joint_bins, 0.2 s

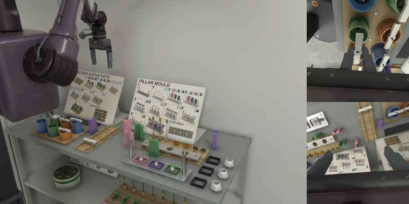R joints 148 -13 -135 84 -29 61 -161, 472 85 421, 0 0 -100, 0 100 0, 110. L joints 56 97 -86 120 -54 2 31, 308 367 134, 5 -26 -97, 98 20 0, 18. Torso joints 874. Base. Camera -325 -970 729, 69 63 -37, 67 -75 -3

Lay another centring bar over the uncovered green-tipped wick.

128 128 128 128 128 128 128 255 127 126 127 125 130 128 127 28 128 128 128 128
